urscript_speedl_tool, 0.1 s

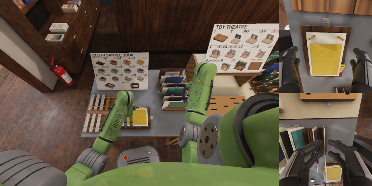R 307 671 344, 0 100 -6, 1 -6 -100, 12, tips 18 -14 147, 18 14 146, -18 14 147, -18 -14 147. L -72 776 272, 0 100 0, -1 0 100, 126, tips 18 81 143, 18 -80 143, -18 -81 143, -18 80 143. Base. Head -10 60. Camera 1644, 0 87 50, 100 0 0

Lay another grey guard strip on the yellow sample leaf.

speedl(in_tool([0.000, 0.000, 0.000, 0.00, 0.00, 0.00]), a=5) # right
rq_move(230) # right
set_thumb([0.000, 0.000, 0.000]) # right
set_index([0.000, 0.000, 0.000]) # right
set_middle([0.000, 0.000, 0.000]) # right
set_ring([0.000, 0.000, 0.000]) # right
speedl(in_tool([0.022, 0.006, -0.072, 0.01, 0.00, 0.61]), a=5) # left
rq_move(0) # left
set_thumb([0.000, -0.054, 0.020]) # left
set_index([0.000, 0.045, 0.020]) # left
set_middle([0.000, 0.050, 0.020]) # left
set_ring([0.000, -0.041, 0.021]) # left
set_base([0.000, 0.000, 0.00])
set_head([0.00, 0.00])
